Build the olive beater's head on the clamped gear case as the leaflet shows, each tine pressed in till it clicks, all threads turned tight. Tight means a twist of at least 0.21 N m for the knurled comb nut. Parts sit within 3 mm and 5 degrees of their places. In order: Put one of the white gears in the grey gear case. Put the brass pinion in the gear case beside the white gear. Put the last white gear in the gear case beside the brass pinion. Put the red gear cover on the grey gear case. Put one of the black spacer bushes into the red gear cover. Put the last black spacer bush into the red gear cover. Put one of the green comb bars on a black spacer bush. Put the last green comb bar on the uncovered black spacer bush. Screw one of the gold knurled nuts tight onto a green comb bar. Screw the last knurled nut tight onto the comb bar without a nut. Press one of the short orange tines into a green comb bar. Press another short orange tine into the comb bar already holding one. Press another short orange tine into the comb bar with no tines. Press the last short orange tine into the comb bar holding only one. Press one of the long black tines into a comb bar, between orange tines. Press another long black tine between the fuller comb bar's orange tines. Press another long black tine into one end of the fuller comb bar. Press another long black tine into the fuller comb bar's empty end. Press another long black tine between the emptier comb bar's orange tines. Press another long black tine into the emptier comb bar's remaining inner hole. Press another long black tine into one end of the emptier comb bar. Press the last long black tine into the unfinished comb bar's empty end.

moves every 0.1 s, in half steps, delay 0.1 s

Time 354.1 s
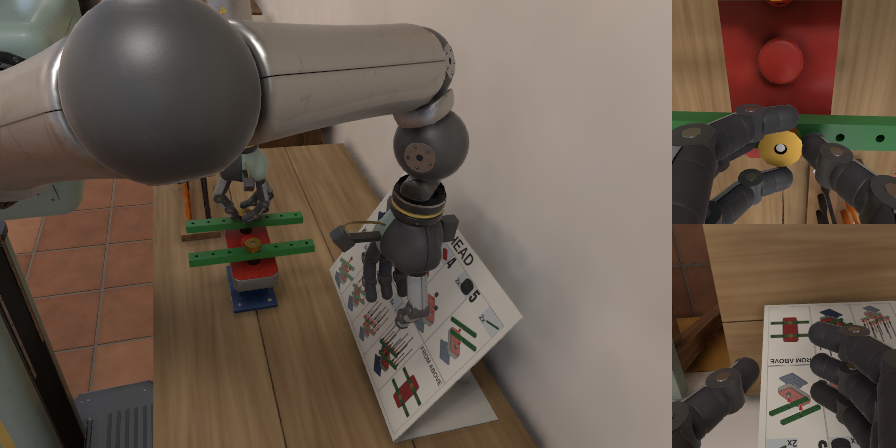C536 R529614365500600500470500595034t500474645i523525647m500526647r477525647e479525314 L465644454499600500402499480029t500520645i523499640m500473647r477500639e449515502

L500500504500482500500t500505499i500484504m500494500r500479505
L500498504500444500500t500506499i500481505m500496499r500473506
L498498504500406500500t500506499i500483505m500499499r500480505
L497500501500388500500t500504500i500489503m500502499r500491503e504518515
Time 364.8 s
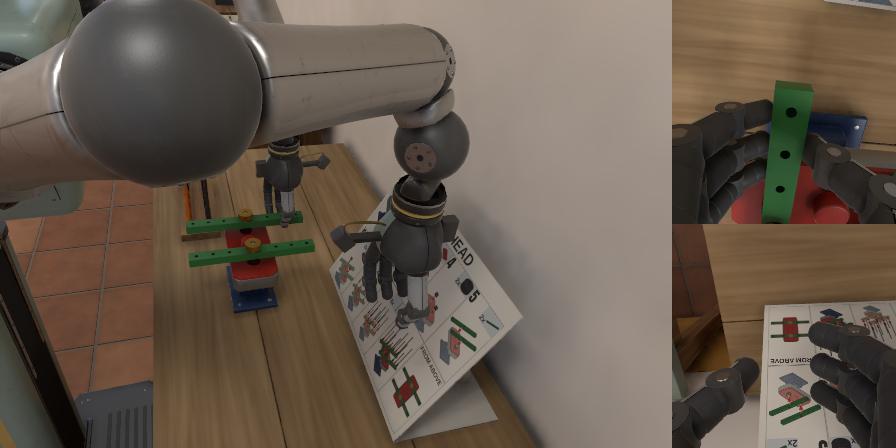C536 R529614365500600500470500595034t500474645i523525647m500526647r477525647e479525313 L484648459500600500529500404016t500518644i523485646m500485646r477484646e453528509

L497498501500500500500
hold
hold
hold
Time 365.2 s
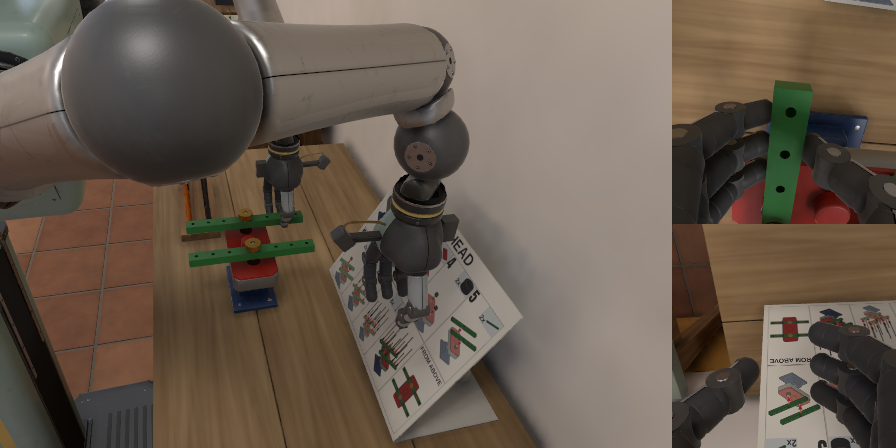C536 R529614365500600500470500595034t500474645i523525647m500526647r477525647e479525313 L484648459500600500529500404016t500518644i523485646m500485646r477484646e453528509

L497498501500500500500
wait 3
Lt500474487i500512495m500514495r500515494
L497498503t500487495i500506498m500507498r500507498
L496498505498498499500t500501500i500501500m500501500r500500501
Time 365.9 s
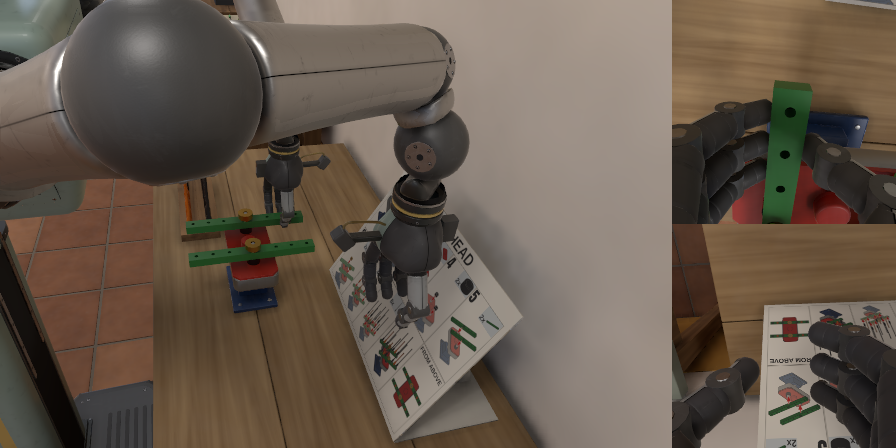C536 R529614365500600500470500595034t500474645i523525647m500526647r477525647e479525313 L484648459500600500529500404016t500518644i523485646m500484646r477484646e454528509

L495496506i500499500m500499500r500499500
L496498505500498500500
Lt500499500i500498500m500498500r500499500
Lt500500499i500498500m500498500r500498500
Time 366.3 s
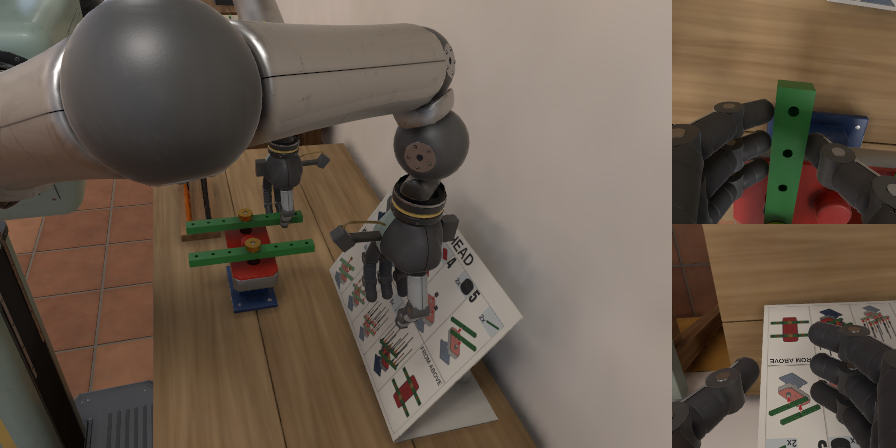C536 R529614365500600500470500595034t500474645i523525647m500526647r477525647e479525313 L484648460500600500530500405020t500522645i523484646m500484647r477483647e453528510

Lt500504499i500494500m500494500r500494500
Lt500506499i500492500m500493500r500493500
Lt500507500r500494500
Lt500504500m500496500
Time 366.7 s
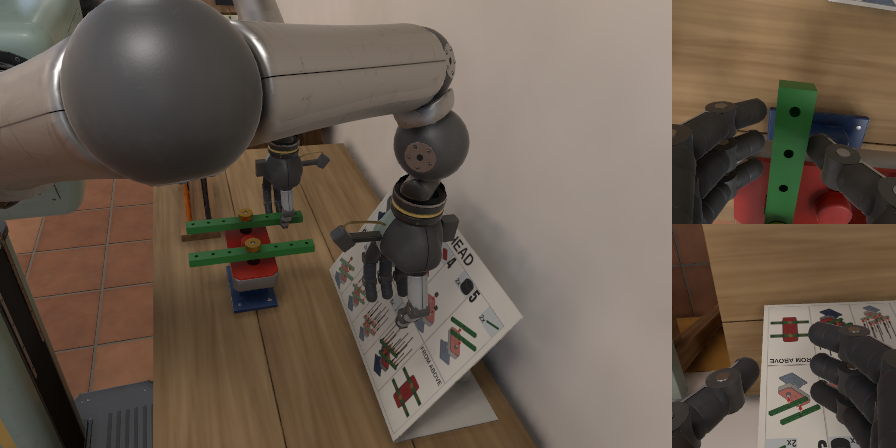C536 R529614365500600500470500595034t500474645i523525647m500526647r477525647e479525313 L484648460500600500530500405031t500526644i523477646m500477647r477477647e453528510

Lt500501500
hold
L497496501
L497494501
L497484501
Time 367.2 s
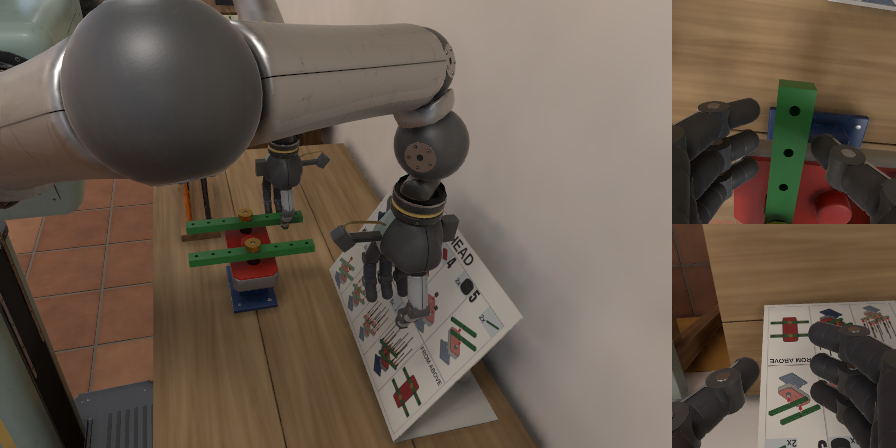C536 R529614365500600500470500595034t500474645i523525647m500526647r477525647e479525313 L484648460500600500530500405035t500528644i523475646m500475647r477475647e453528510

L497468501
L499456502
L497452501
L497462501
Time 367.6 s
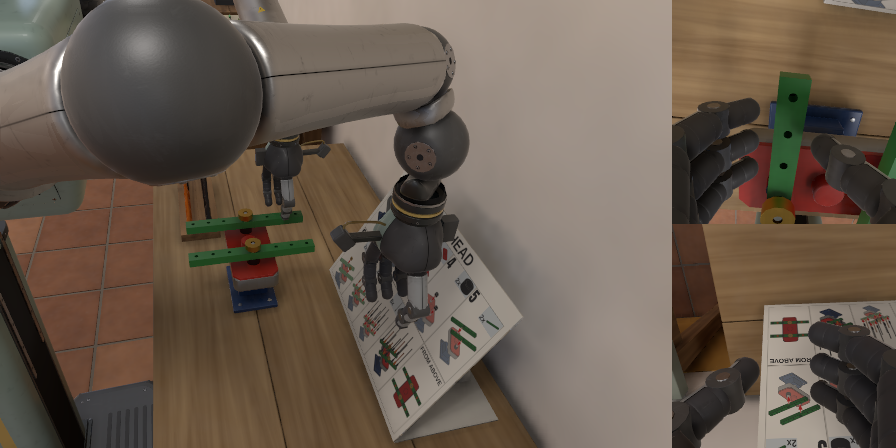C536 R529614365500600500470500595034t500474645i523525647m500526647r477525647e479525313 L484641460500600500530500405034t500528644i523475646m500475647r477475647e451524511

L497482501
hold
hold
hold
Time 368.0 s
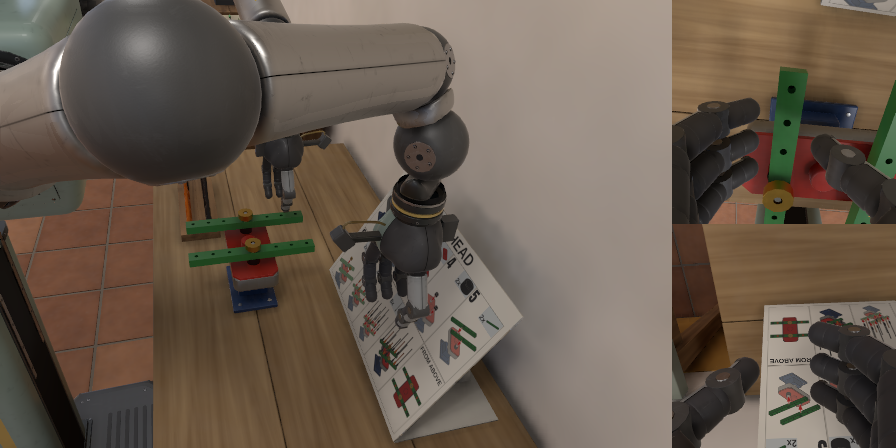C536 R529614365500600500470500595034t500474645i523525647m500526647r477525647e479525313 L484637460500600500530500405034t500528644i523475646m500475647r477475647e449522511

Lt500502502i500494502m500497501r500494501
Lt500515505i500475504m500484504r500478503
Lt500529505i500447498m500466504r500446497
Lt500541500i500436486m500457499r500435487
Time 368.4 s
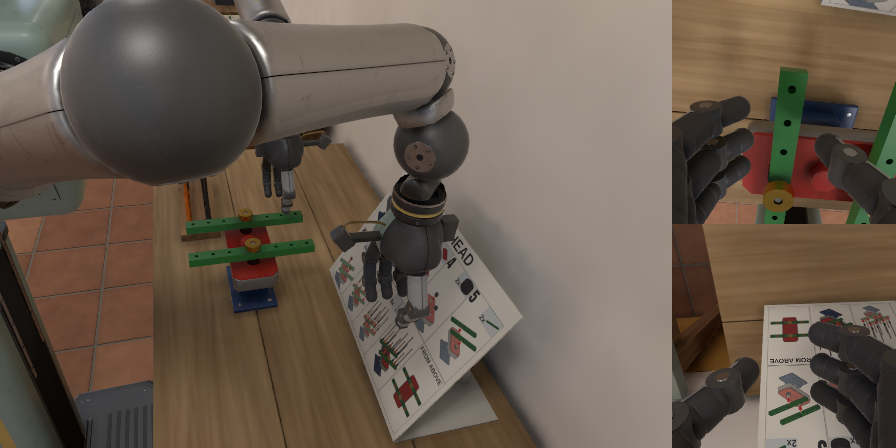C536 R529614365500600500470500595034t500474645i523525647m500526647r477525647e479525313 L484637460500600500530500405048t500534647i523462650m500467649r477464649e449522511

Lt500537496i500452485m500465496r500450485
Lt500526495i500474487m500479495r500473487
Li500487491r500487491
Li500490492r500490492
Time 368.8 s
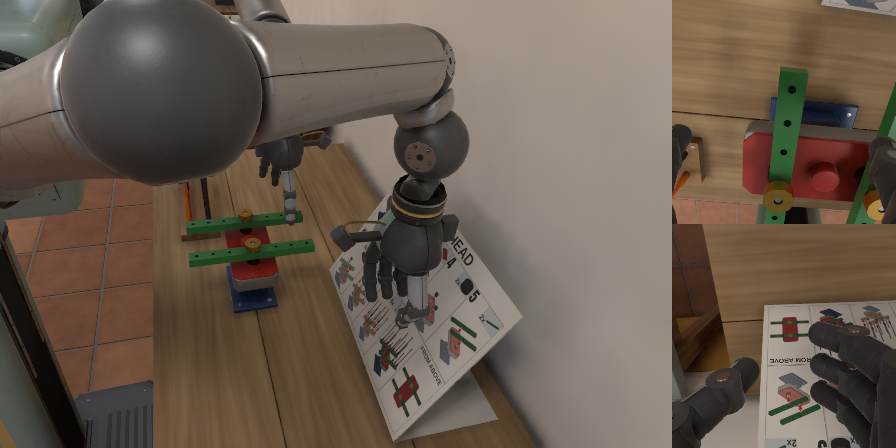C536 R529614365500600500470500595034t500474645i523525647m500526647r477525647e479525313 L484638460500600500530500405126t500571646i523407636m500428647r477405636e449522511

Lt500502499m500500499
L497498501500490500500t500497499i500495496m500504500
L497498501500476500500t500493500m500507500
L497500501500462500500t500491500m500510500
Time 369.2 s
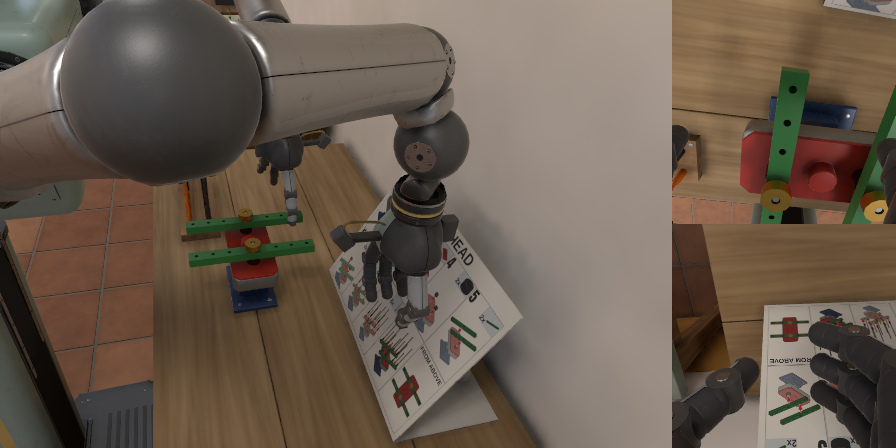C536 R529614365500600500470500595034t500474645i523525647m500526647r477525647e479525313 L484637460500600500535500406126t500572645i523398629m500429647r477399630e449522511

L499500502501450498500t500490500m500511500
L499498502501446498500t500491500m500511500e502508505
L497498501500450500500t500492500m500511500
L496498500500460500500t500494500m500511500
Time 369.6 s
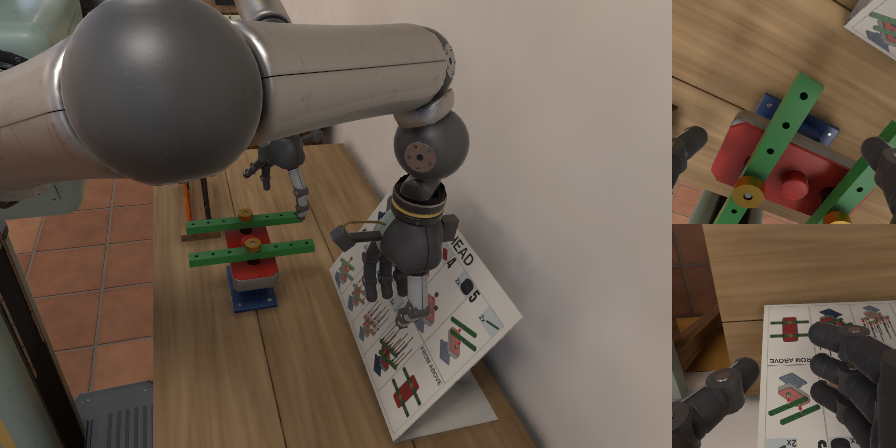C536 R529614365500600500470500595034t500474645i523525647m500526647r477525647e479525313 L484637460500600500567500425102t500562645i523397629m500442647r477398630e449524513

L497500501500470500500t500494499m500512500
L497498501500482500500t500494499m500512500
L497498501t500493499m500512500
Lt500492500m500512500
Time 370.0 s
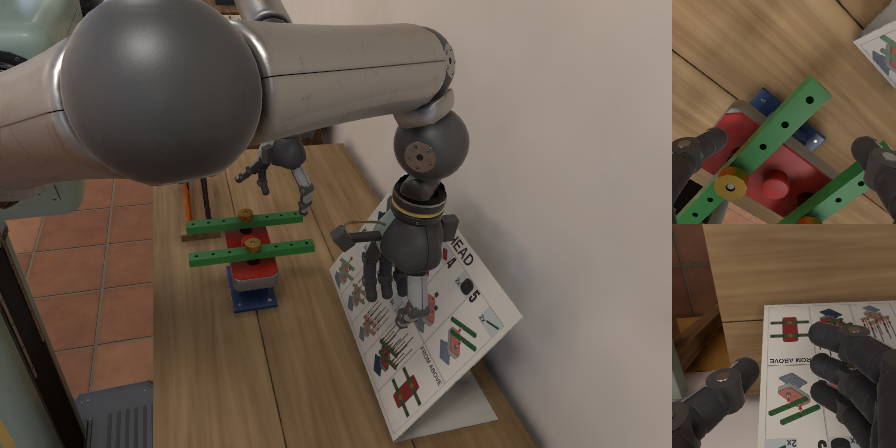C536 R529614365500600500470500595034t500474645i523525647m500526647r477525647e479525313 L484637460500600500580500440082t500555645i523397629m500455647r477398630e450525513

Lt500491500m500512500
Lt500490500m500512500
Lt500490500m500512500
Lt500491500m500512500
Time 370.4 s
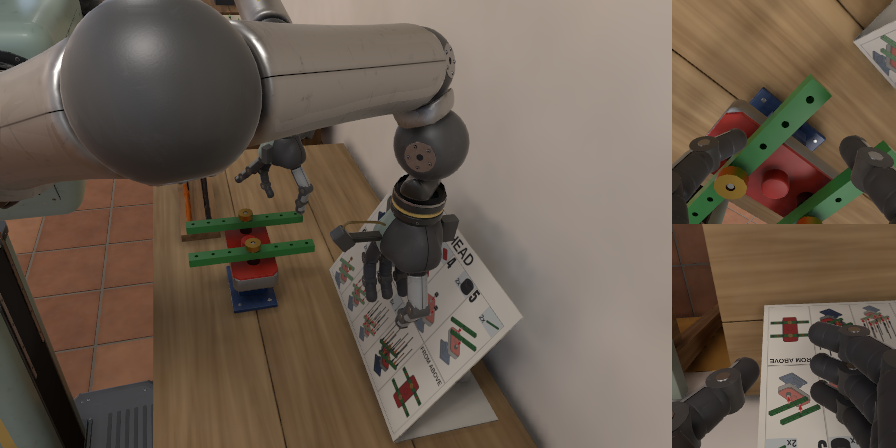C536 R529614365500600500470500595034t500474645i523525647m500526647r477525647e479525313 L484637460500600500579500439060t500546645i523397629m500469647r477398630e450525514

Lt500491500m500512500
R497492501 L497494501t500490500m500505500
R497482501e505484504 L497484501t500489500m500505500e500484500
R497470501e505472504 L497472501t500488500m500504500e501470498
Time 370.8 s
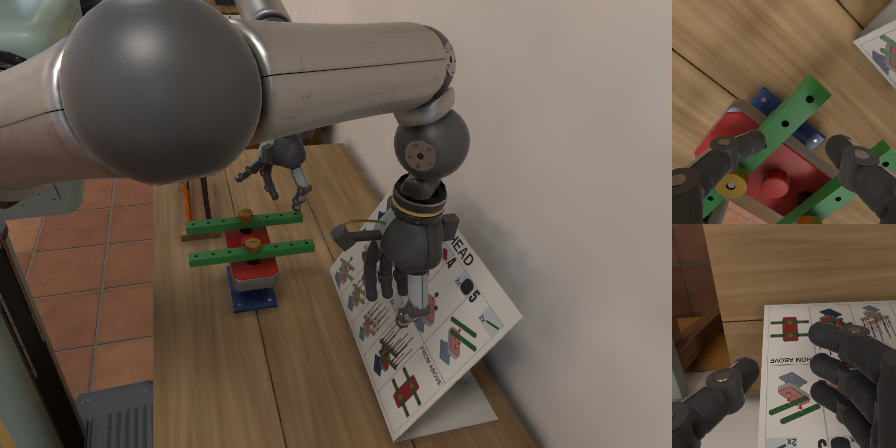C536 R529613365500600500470500595034t500474645i523525647m500526647r477525647e479525313 L484637460500600500579501439039t500536645i523397629m500480647r477398630e449525513

R497462503e505462504 L497462501t500488500e501462498
R495454502e502458505 L497454503t500488500m500502500e499460502
R497446501e502456505 L497448501t500497499m500505498r500499499e497456503
R497452501e502458505 L497452501t500490497i500504503m500516494r500501501e499458502
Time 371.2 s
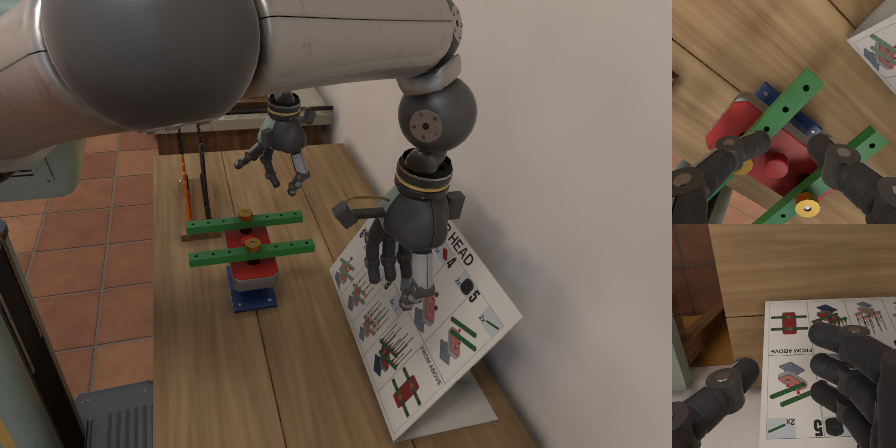C536 R529604365500600500470500595034t500474645i523525647m500526647r477525647e478517313 L484628460500600500579500439023t500524645i523397629m500483647r477398630e449517513

R497458501e505460504 L497458501t500483493i500506505m500528486r500504503e500462500
R497458501e505460504 L497460501t500497501i500499500m500496502r500499499e502462501
R497458501e505460504 L497458501t500500501i500498498m500493503e503460499
R497458501e505458504 L497458501t500504503i500496497m500483507e500460500
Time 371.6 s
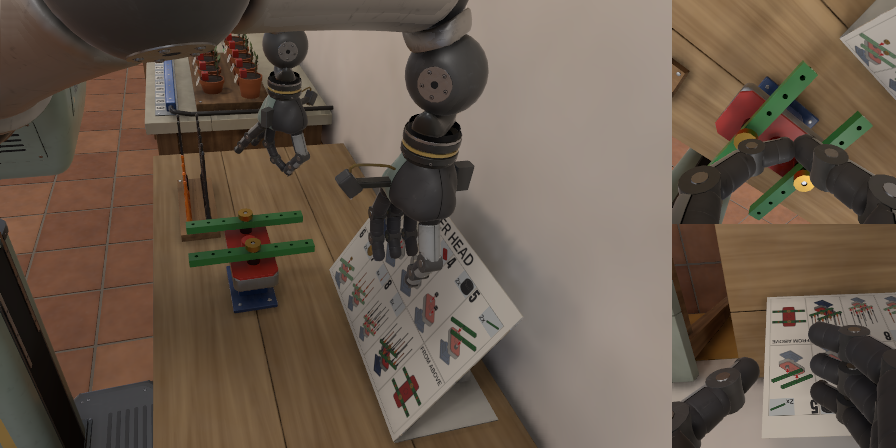C536 R529594365500600500470500595034t500474645i523525647m500526647r477525647e478508313 L484618460500600500579500439001t500515643i523400631m500497642r477400632e449508514

R497458503e504460506 L497460501r500498498e501462498
R497460503e505462504 L497462501t500501501e502464501
R497460503e505460504 L497460501e502462501
R497458501e505460504 L497458501e502460501
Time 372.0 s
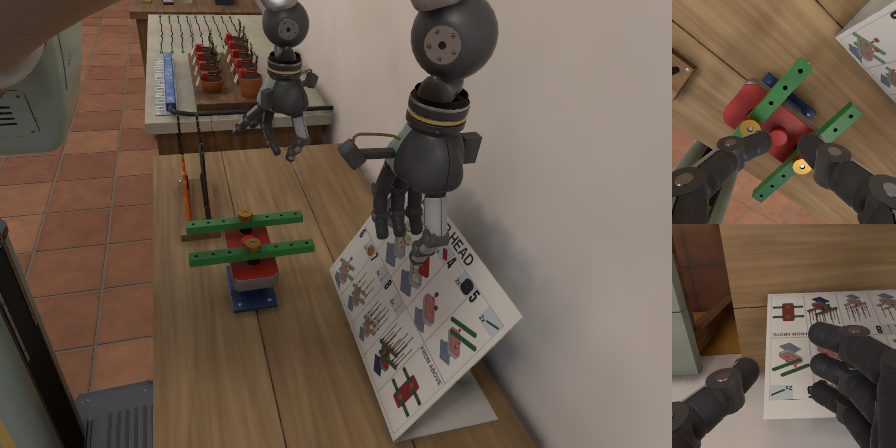C536 R529586365500600500470500595034t500474645i523525647m500526647r477525647e478499313 L484610460500600500579500439017t500519645i523397629m500484647r477398629e449499513

R496458500e505460504 L497460503e500460500
R496456500e503458503 L497458503e500460500
R497456501e504458506 L497456501e500460500
R497458503e504460506 L497458501e502462501
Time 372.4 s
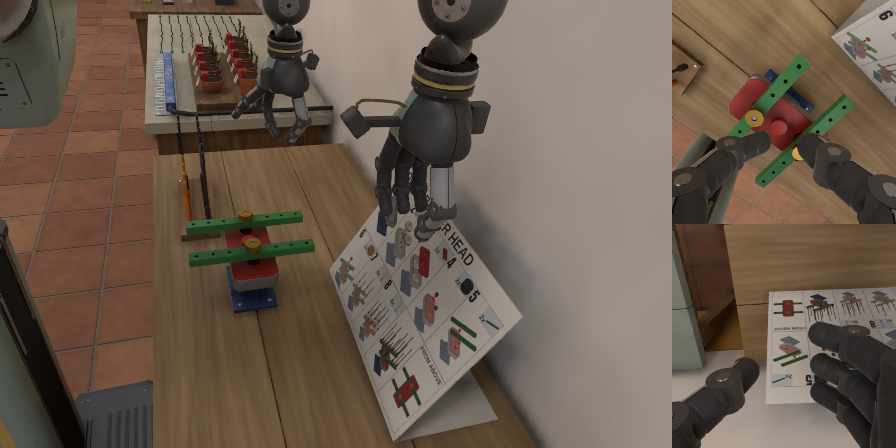C536 R529577365500600500470500595034t500474645i523525647m500526647r477525647e478490313 L484601460500600500579500439017t500518645i523397629m500484647r477398629e449490514

R497460503e505460504 L497462501e503464499
R497462501e505462504 L497464501e503464499
R497466501e506464505 L497466501e503466499
R497476501e506470505 L497476501e504474500
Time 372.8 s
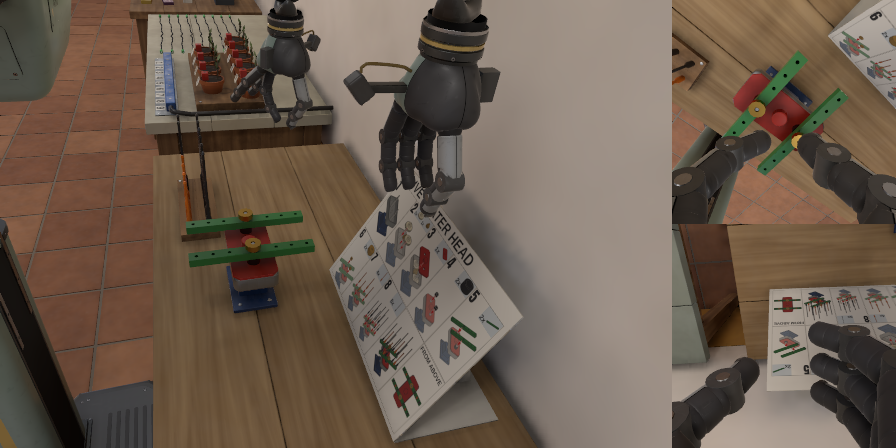C536 R529568365500600500470500595034t500474645i523525647m500526647r477525647e478481313 L484592460500600500579500439017t500518645i523397629m500484647r477398629e449481513

R496486500e506484505 L497488501e504488500
Le502496501
hold
R497496503
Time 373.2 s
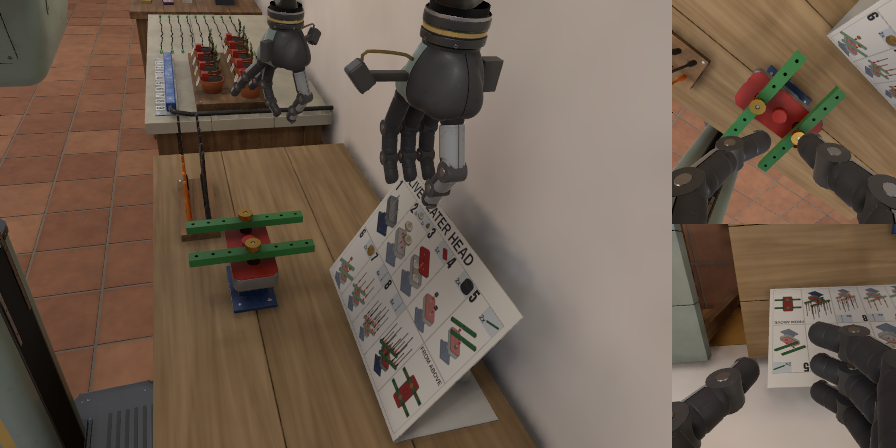C536 R529566365500600500470500595034t500474645i523525647m500526647r477525647e479477313 L484590460500600500579500439017t500518645i523397629m500484647r477398629e450478513

R497496503
hold
B494500500
B480500500
B464499500
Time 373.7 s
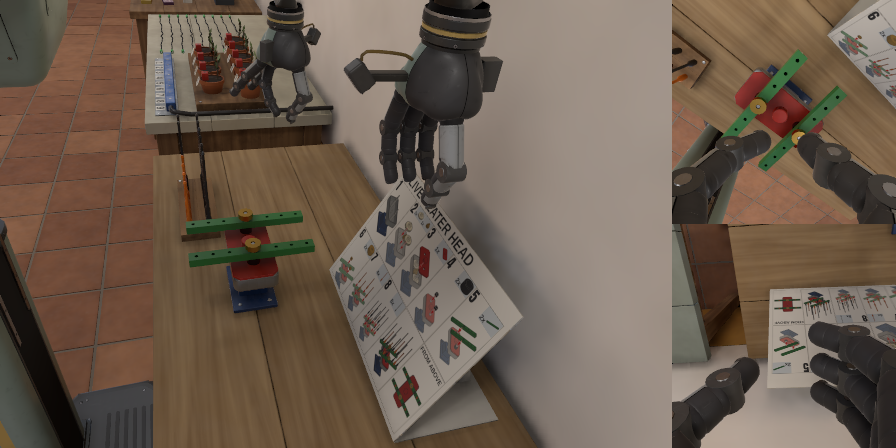C536 R529567365499600500470500595034t500474645i523525647m500526647r477525647e478477313 L483591460499600500579501439017t500518645i523397629m500484647r477398629e449478513

B454499501
B453499501
B461500500
B474500500
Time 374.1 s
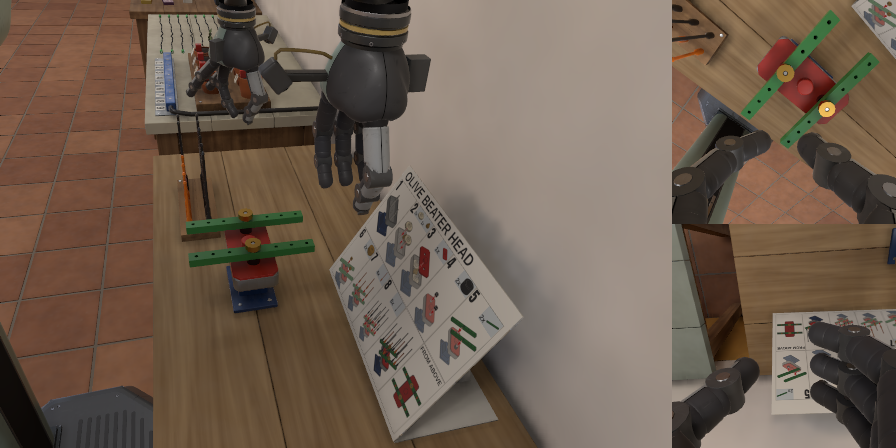C536 R508565358501600501470500595034t500474645i523525647m500526647r477525647e461477307 L462589453500600501579500439017t500518645i523397629m500484647r477398629e432477508

hold
hold
hold
hold
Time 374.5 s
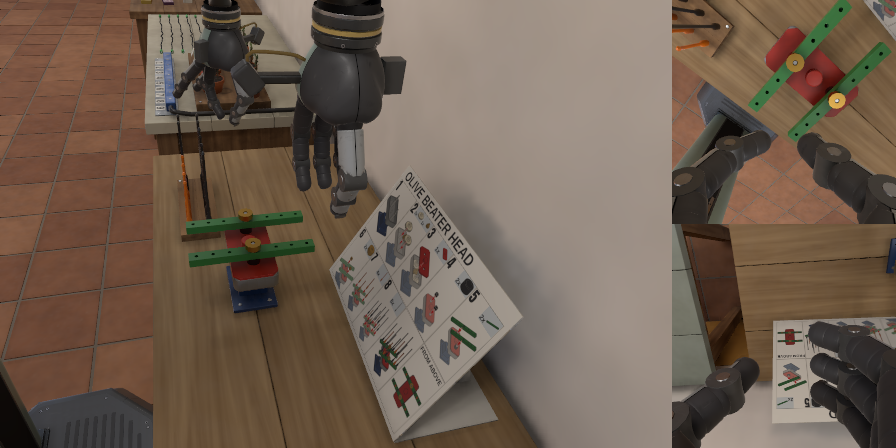C536 R507567358500600500470500595034t500474645i523525647m500526647r477525647e456477306 L461591453500600500580501440017t500518645i523397629m500484647r477398629e426478505

hold
hold
hold
hold
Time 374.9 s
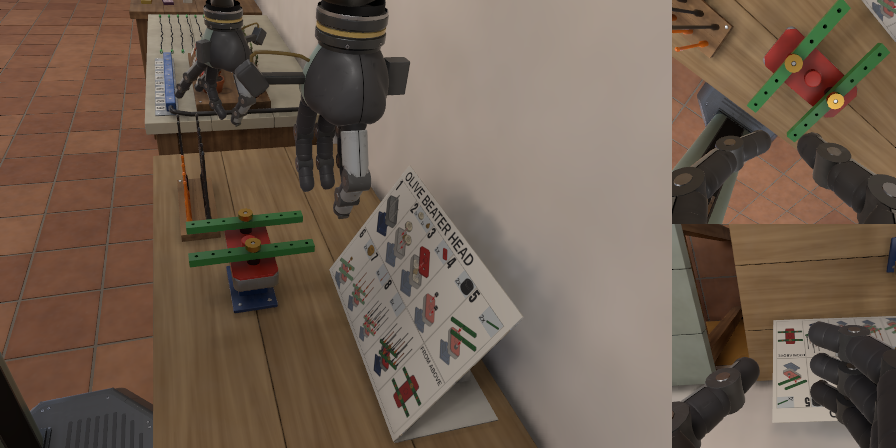C536 R505566357500600500470500595034t500474645i523525647m500526647r477525647e455477305 L460590452500600500580500439017t500518645i523397629m500484647r477398629e426477506

hold
hold
L484510517
L461522533502500501500
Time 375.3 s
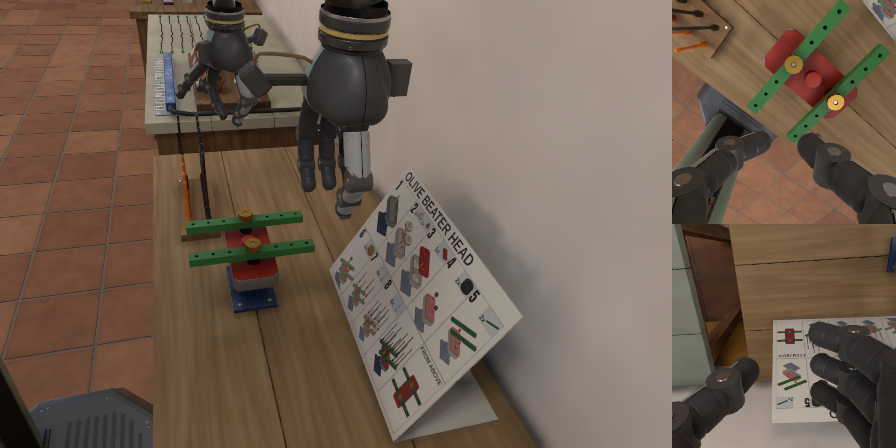C536 R507567358500600500470500595034t500474645i523525647m500526647r477525647e456477306 L461591453499600500580501439017t500518645i523397629m500484647r477398629e426478506

L439534551
L430544565503500503500
L428550570504500506500e476536557
L431552574504500506500e473556564
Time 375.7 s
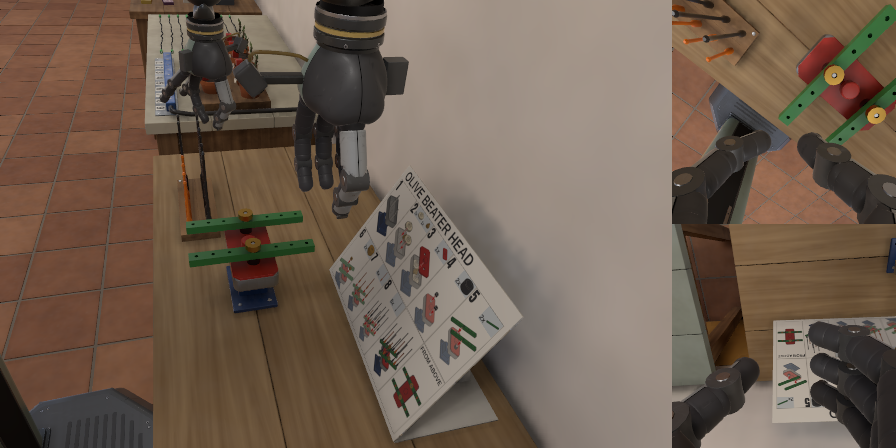C536 R506566357500600500470500595034t500474645i523525647m500526647r477525647e455477306 L448599464498600502580503439017t500518645i523397629m500484647r477398629e422482514

L432554570504500506500e465574572
R497498501 L432556566504500506500e459584569
L436556557505500504500e459582560
L450552545504502502500e464572545
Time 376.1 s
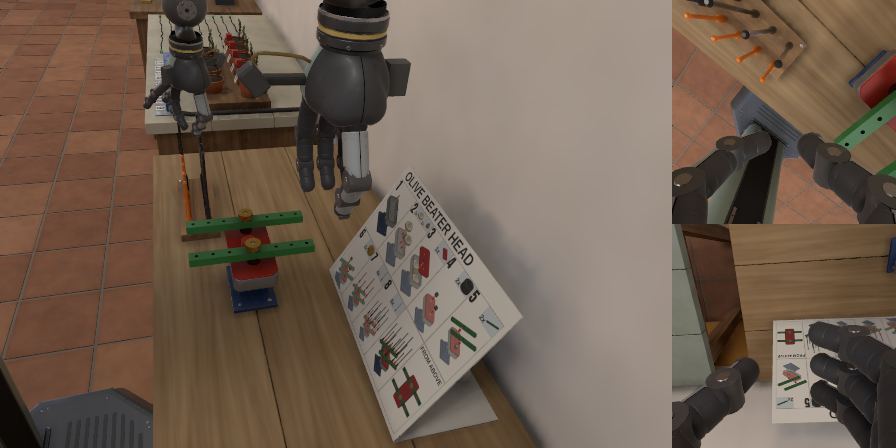C536 R506566358500600500470500595034t500474645i523525647m500526647r477525647e455478306 L434611479493600504579508440017t500518645i523397629m500483647r477398629e414496530

L467548529
L484538515502500501500
L496520505
hold
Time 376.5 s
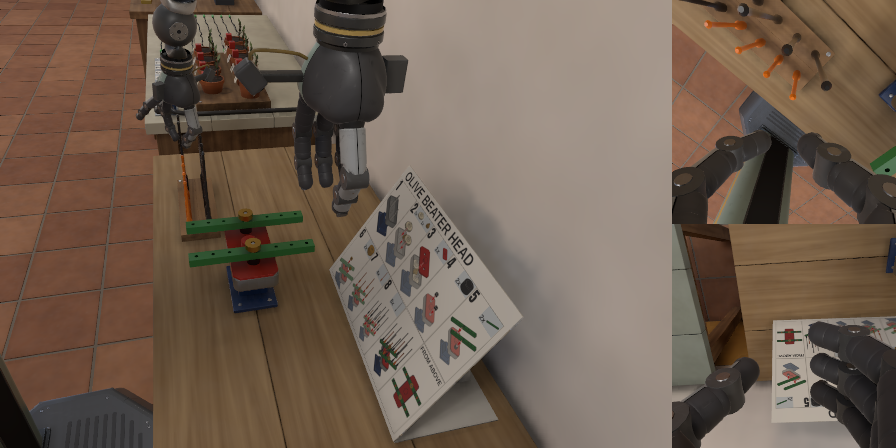C536 R506566358500600500470500595034t500474645i523525647m500526647r477525647e455478306 L429621485492600506579510439017t500518645i523397629m500483647r477398629e409508536

hold
hold
hold
hold
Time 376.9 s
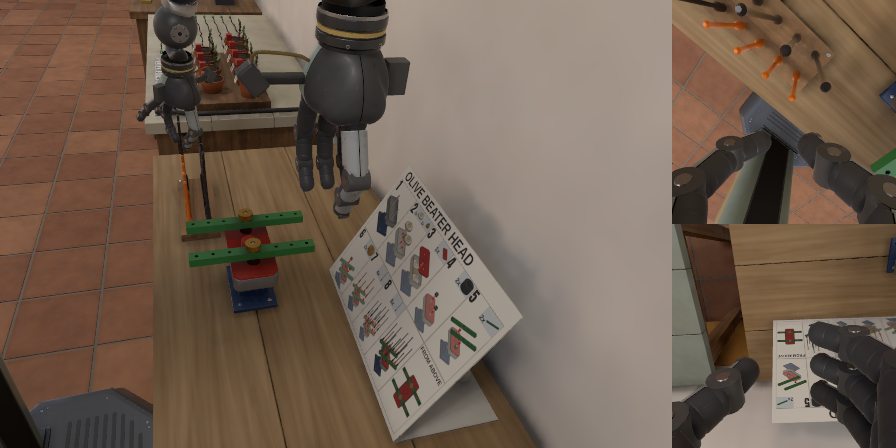C536 R506566357500600500470500595034t500474645i523525647m500526647r477525647e455478306 L429621485492600506579510439017t500518645i523397629m500483647r477398629e409508536

hold
L496500498
hold
L498498499
hold
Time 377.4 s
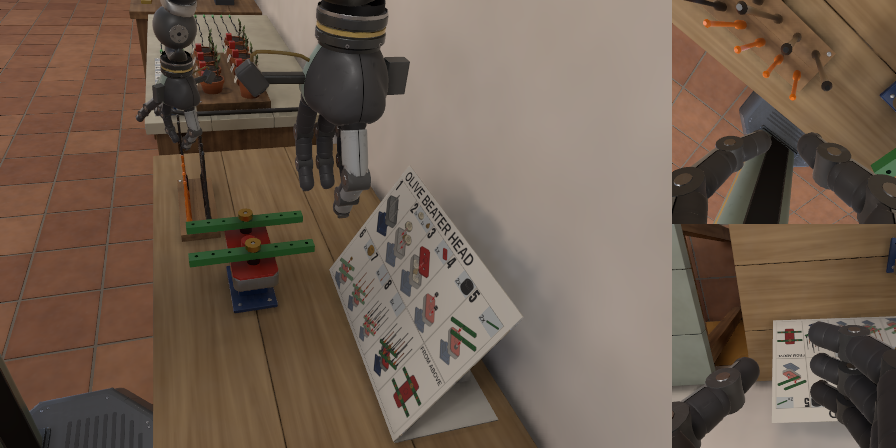C536 R506566358500600500470500595034t500474645i523525647m500526647r477525647e455478306 L429621485492600506579510439017t500518645i523397629m500483647r477398629e409508536

hold
L496522500e498530504
L495550497e500556504
L494570499
L496580498
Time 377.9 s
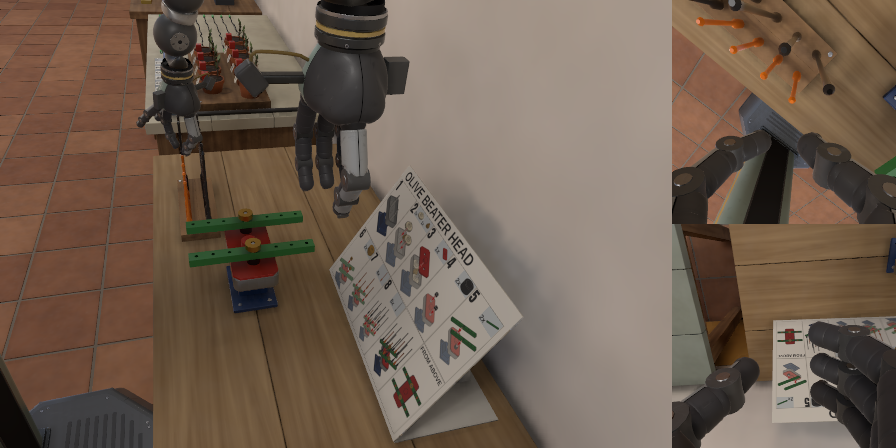C536 R506566357500600500470500595034t500474645i523525647m500526647r477525647e455477306 L428626484492600506579510439017t500518645i523397629m500483647r477398629e409514536

L496582498
L496576500e494568495
L496558500
L495540502
